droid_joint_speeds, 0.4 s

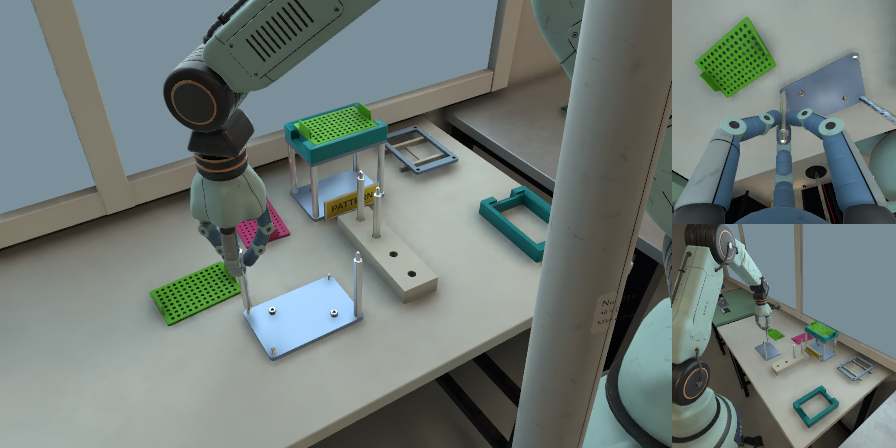R joints -55 29 96 -9 50 -167, 287 427 112, 1 0 -100, -66 -75 0, 6, tips 0 -12 146, 10 5 146, -9 5 146. Torso joints 272. Base. Camera -291 432 634, 75 -18 -64, -25 -97 -2

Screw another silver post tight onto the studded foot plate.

[0.01, 0.04, 0.02, -0.01, -0.05, 0.03, 1.00, 0.000, 0.000, 0.000, 0.000, 0.000, 0.000, 0.000, 0.000, 0.000, 0.000, 0.000, 0.000, 0.000]
